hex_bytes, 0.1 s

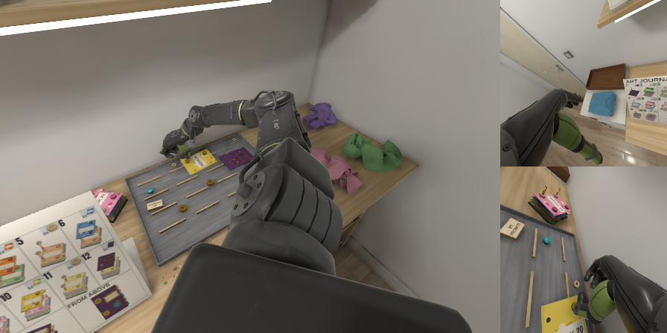R -275 568 616, -8 99 11, -100 -8 0, 12, tips 17 28 106, 17 66 107, 7 44 74, -10 40 66, -21 39 60. L -516 96 -174, 0 100 0, 97 0 -26, 96, tips 15 12 123, 21 -106 124, 4 -106 125, -13 -107 122, -28 -104 102. Base. Head -75 45. Camera 621, 0 70 71, 100 0 0

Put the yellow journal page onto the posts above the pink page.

7C97BA8128037E881FE0A800800800800800800800800800800800800800800800800800800800800800000800800800800800800800800800800800800800800800800800800800800
